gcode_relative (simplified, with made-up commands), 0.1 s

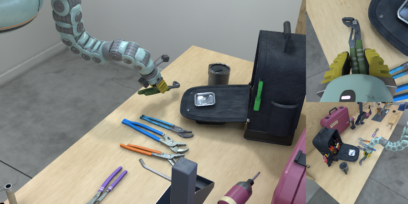R 574 -65 88, 44 24 -86, 48 -87 0, 31. Camera 241 -1418 989, 18 80 -58, 98 -22 0

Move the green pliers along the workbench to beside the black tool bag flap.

G91 G1 X16.3 Y11.2 Z-2.1 A0.1 B0.0 C2.0 S7.4
